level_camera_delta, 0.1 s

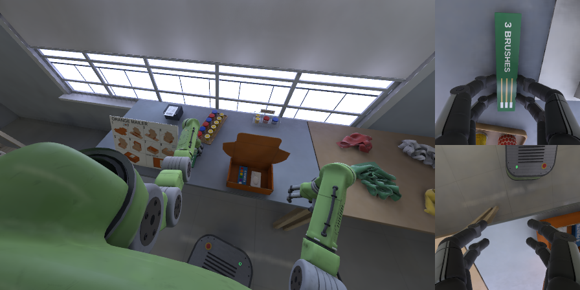R 373 667 205, 0 100 0, -91 0 42, 69, tips 18 -42 147, 18 42 146, -18 42 147, -18 -42 146. L -155 804 569, -5 100 1, -99 -5 16, 30, tips 19 21 146, 18 -24 146, -18 -24 146, -18 21 146. Base. Camera 1600, 0 79 62, 100 0 0

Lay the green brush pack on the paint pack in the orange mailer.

R500500500500500500501t500500500i500500500m500500500r500500500 L499500499500500500485t500490497i500516495m500516495r500485495 B500500500
